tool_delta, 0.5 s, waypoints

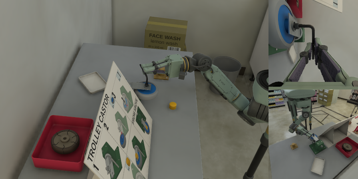R 73 689 974, -96 0 -28, 0 -100 1, 6. Base. Camera 1653, 2 63 78, 100 -3 0

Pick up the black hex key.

R500496500500500500494
